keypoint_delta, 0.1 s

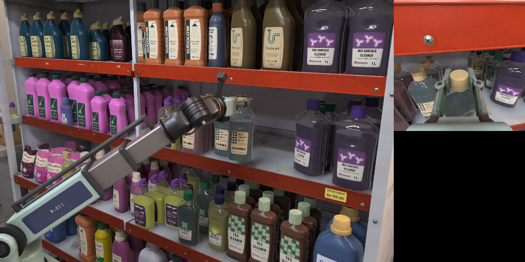R 153 206 1172, 68 1 73, 73 0 -68, 31. Base. Camera 1530, 0 25 97, 100 0 0

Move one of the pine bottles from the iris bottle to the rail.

R435500547555497449504498488 B500500500
